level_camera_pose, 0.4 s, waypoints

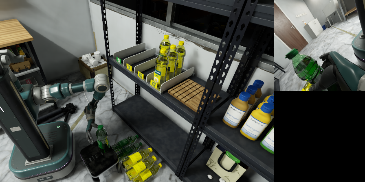R -256 1012 719, 77 33 -54, -58 1 -82, 96, tips 15 -12 123, 21 106 124, 4 106 126, -13 107 122, -27 102 104. Base. Camera 1360, 1 64 77, 100 -1 0
R436753430577533446442501418096t500500500i500500500m500500500r500500500l500500500 B500500500

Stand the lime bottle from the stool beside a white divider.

R439750432540538416410501457096t500501500i500499500l499503498
